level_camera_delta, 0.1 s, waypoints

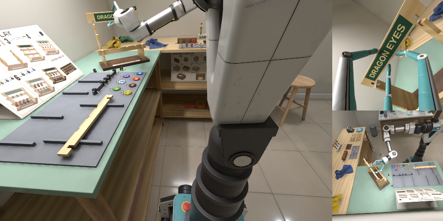R -313 61 1070, -49 3 87, 2 100 -2, 55, tips 0 -40 199, 24 18 199, -25 19 199. Base. Camera 1143, -3 58 82, 100 5 0

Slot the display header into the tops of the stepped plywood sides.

R500514499499501500486t500510498i495493499m504494499 B500500500
